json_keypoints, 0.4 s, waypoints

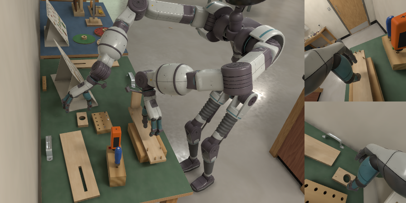R 935 -179 883, 7 6 -100, 98 -21 6, 96, tips 21 -1 153, 30 116 155, 6 116 154. L 695 171 943, 3 3 -100, 4 -100 -2, 44, tips 22 -26 153, 30 -90 154, 6 -90 154. Base. Camera 1323 1001 1888, -48 -64 -60, -85 51 13
{"right": {"points": [926.3, -186.3, 1003.0, 878.0, -167.2, 880.1, 991.6, -191.5, 886.8], "thumb": [21.0, -0.7, 153.1], "index": [29.8, 115.7, 154.7], "middle": [5.6, 116.5, 154.0]}, "left": {"points": [691.6, 167.6, 1063.1, 696.7, 138.9, 942.4, 694.0, 202.5, 944.0], "thumb": [21.6, -26.0, 153.0], "index": [29.5, -89.9, 154.5], "middle": [6.2, -90.3, 154.1]}, "base": [0.0, 0.0, 0.000]}

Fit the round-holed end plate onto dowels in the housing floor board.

{"right": {"points": [933.2, -179.6, 990.0, 877.7, -165.4, 869.6, 990.1, -194.8, 870.4], "thumb": [21.0, -0.6, 153.2], "index": [29.8, 115.9, 154.7], "middle": [5.7, 116.6, 154.1]}, "left": {"points": [691.4, 167.5, 1062.5, 696.4, 138.9, 941.8, 693.7, 202.2, 943.4], "thumb": [21.8, -25.8, 153.4], "index": [29.5, -89.2, 153.7], "middle": [6.2, -89.7, 154.2]}, "base": [-0.2, 0.0, 0.000]}
